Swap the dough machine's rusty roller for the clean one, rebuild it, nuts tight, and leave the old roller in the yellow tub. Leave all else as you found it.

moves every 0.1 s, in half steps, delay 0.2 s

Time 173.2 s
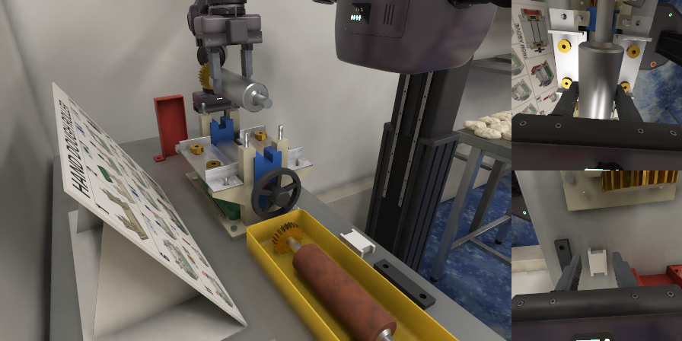C528 R474585454501600500412500453044e479483521 L488542406504600493588500547049e544446367

L504528500500500500500e483526499
L504514497e489516504
L505508498e493510506
L504500500e495504506
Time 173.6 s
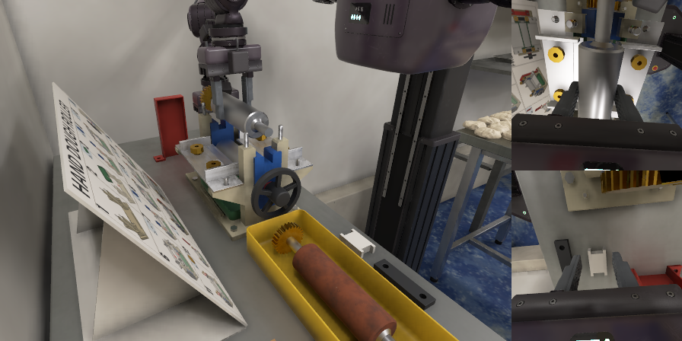C528 R474584454501600500412500453044e479483521 L488553406504600493588500548049e539453366

L504496500e497500507
hold
hold
hold
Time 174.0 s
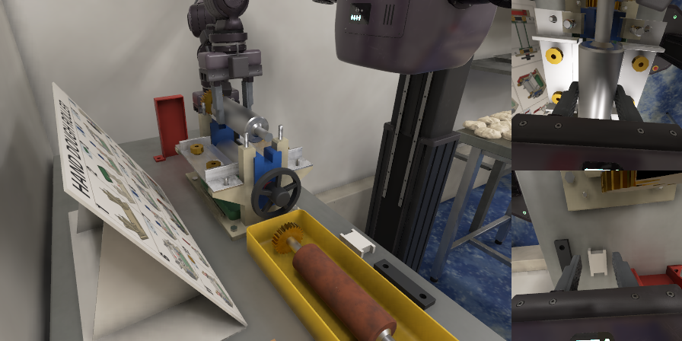C528 R474585454501600500412500453044e479483521 L488555406504600493588500548049e539454366

hold
L505492498
L506492496
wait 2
L503492499498500499500
hold
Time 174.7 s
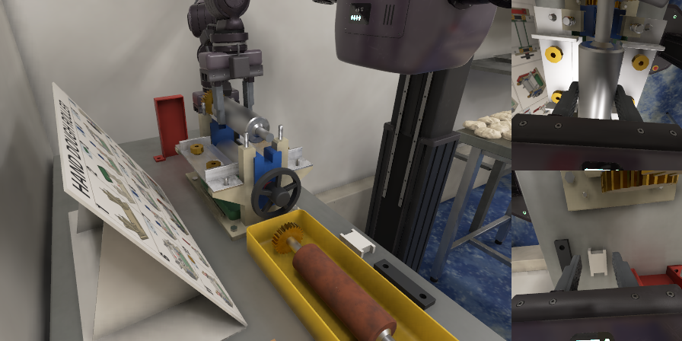C528 R474585454501600500412500453044e479483521 L488554406504600493588500548049e539454366

L504494500
L504496500
L503500499
L503502499
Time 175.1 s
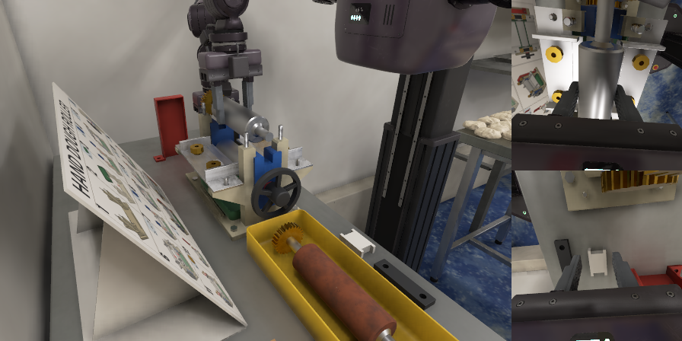C528 R474585455501600500412500453044e479483521 L488554406504600493588500548049e539454366

L504502500
L505502498
L505504498
L503504499
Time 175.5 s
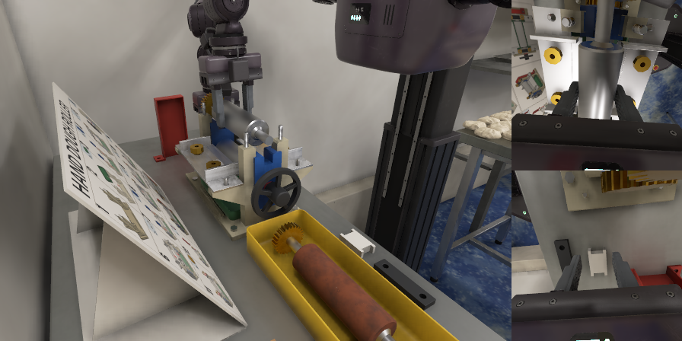C528 R474585454501600500412500453044e479483521 L488556406504600493588500548049e538455366

L503502499
L504502500
L504502500
L504502500
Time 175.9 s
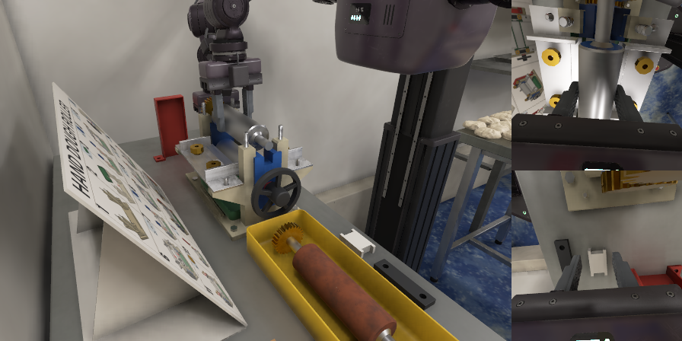C528 R474585454501600500412500453044e479483521 L488559406504600493588500548049e538457366

L503502499
L503504499
L504502500
L504502500
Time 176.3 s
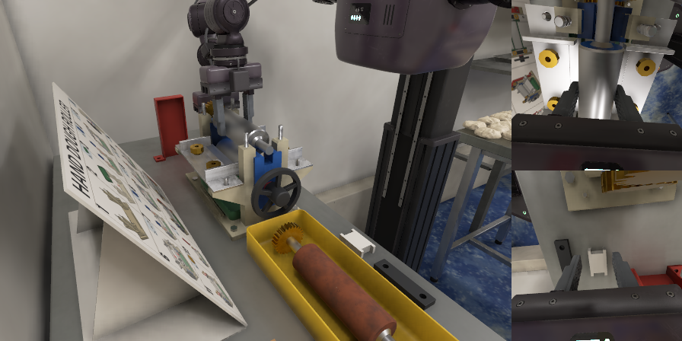C528 R474585454501600500412500453044e479483521 L488561406504600493588500548049e537458366

L504502500
L504504500
L503504499
L503504499
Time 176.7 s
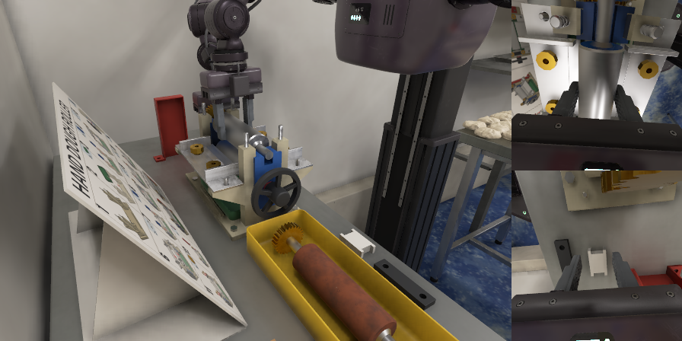C528 R474585454501600500412500453044e479483521 L488563406504600493588500548049e536459366

L503500499
hold
hold
L505500498500500500518
hold
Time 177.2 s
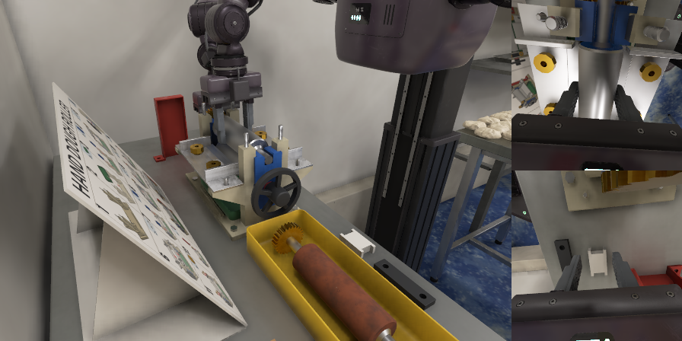C528 R474585454501600500412500453044e479483521 L488565406504600493588500548049e536460366

hold
hold
hold
hold
hold
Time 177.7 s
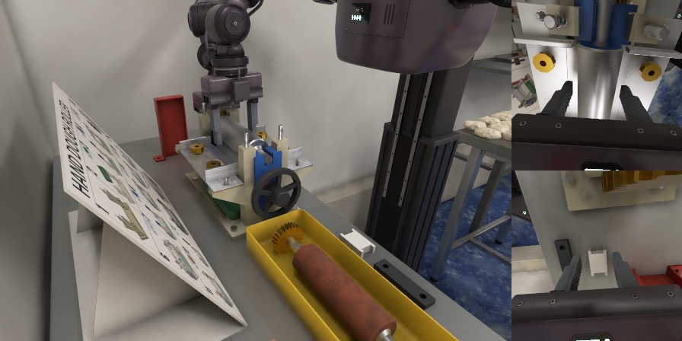C528 R474585454501600500412500453044e479483521 L488565406504600493588500548067e536461366

hold
L503480499
L503462499
L503448499e513468506
L507440499500500500494
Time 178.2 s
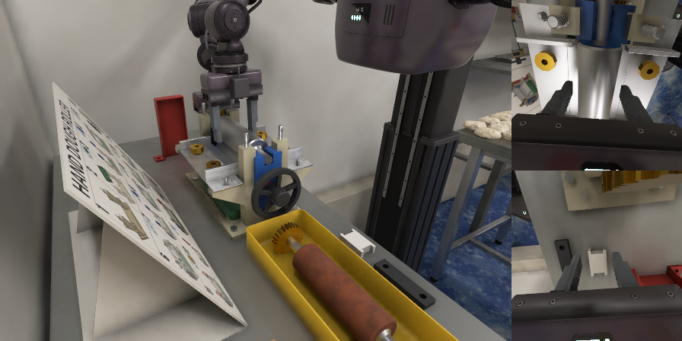C528 R474585454501600500412500453044e479483521 L488562406504600493588500548067e536460366

L521438488
L540444472502500501481
L561462456
L579480440502500501495
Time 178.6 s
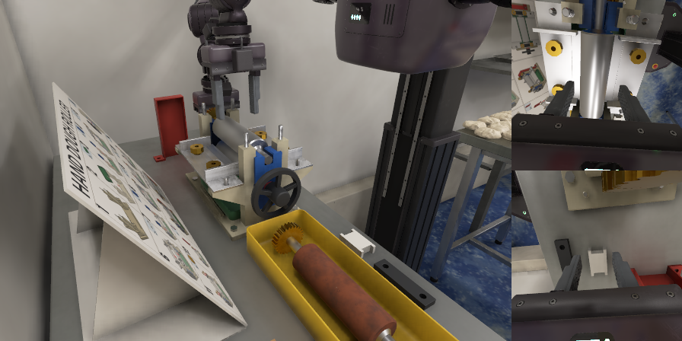C528 R474585455501600499412500453044e479483521 L491550404503600493588500548056e541452365

L587490437504500502500e569488424
L586492439504500502500e575490429
L586496439504500502500e581498432
L586500439
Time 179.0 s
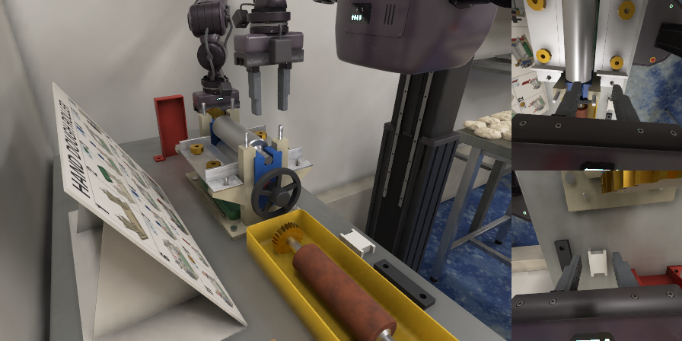C528 R474585454501600500412500453044e478483521 L508546391502600495588501548044e554448349

L584514440503500499500
L580532443504500500500
L571554447
L561570456e541540464
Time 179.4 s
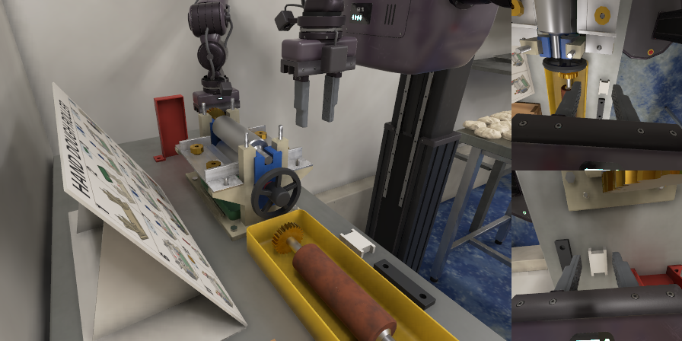C528 R474584455501600499412500453044e479483521 L526548378501600498588500548044e573449334

L546582468500500500500e520554467
L533592478e507582461
L522594486e495588469
L516590490499500502500e494582480
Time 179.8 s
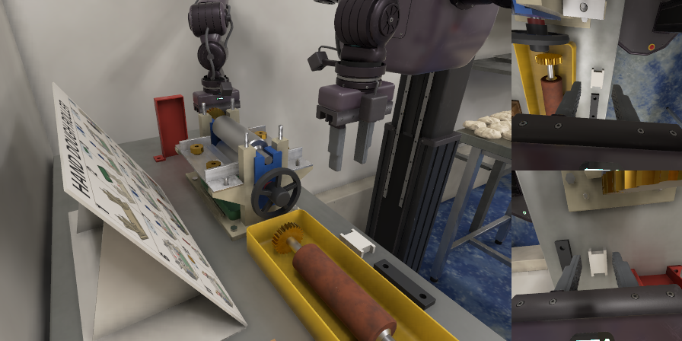C528 R474584454501600500412500453044e479483521 L537564369501600500588500548044e584460324

L507572494e489562490
L504550500e492544494
L502524501e495524497
L502506501
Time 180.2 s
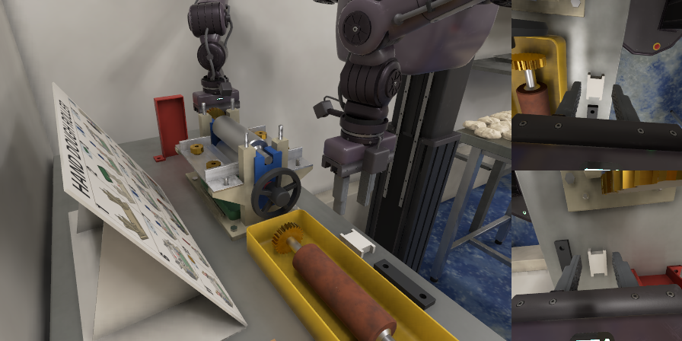C528 R474584454501600500412500453044e479483521 L540582367500600499588500548044e583477319

hold
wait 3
L499500502
hold
hold
